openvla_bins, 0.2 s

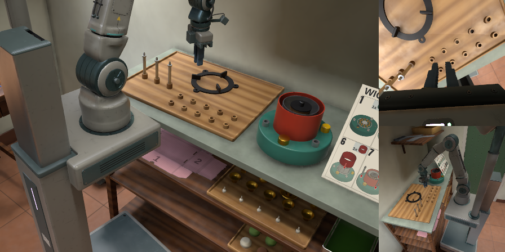R 33 -236 1350, -4 80 59, 40 56 -73, 14. Base. Camera 786, 4 -81 -59

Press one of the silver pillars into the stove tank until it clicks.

95 112 151 128 128 128 32 128 128 128
